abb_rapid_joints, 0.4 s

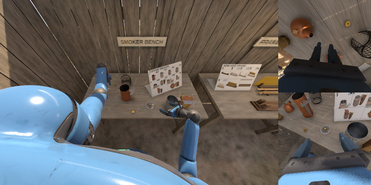R joints -7 0 117 36 -82 137, 508 -28 216, 42 64 -64, 84 -55 0, 94. L joints 36 48 46 0 -94 -151, 576 575 151, 0 0 -100, 90 -43 0, 26. Torso joints 794. Base. Head 23 52. Camera 98 30 863, 57 24 -79, 39 -92 0
T_ROB_R: MoveAbsJ [-7.4,0.4,117.0,36.2,-81.6,137.0], vmax, fine, tool0;
T_ROB_R: g_MoveTo 94.0;
T_ROB_L: MoveAbsJ [35.9,47.8,45.7,-0.1,-93.5,-151.1], vmax, fine, tool0;
T_ROB_L: g_MoveTo 26.1;
Set_torso [794.4];
Set_base [0.0,0.0,0.0];
Set_head [22.7,52.2];

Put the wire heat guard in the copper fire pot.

T_ROB_R: MoveAbsJ [-7.3,0.4,117.0,36.3,-81.7,136.9], vmax, fine, tool0;
T_ROB_L: MoveAbsJ [35.9,47.7,46.0,-0.1,-93.7,-151.1], vmax, fine, tool0;
Set_base [58.5,-25.2,0.0];
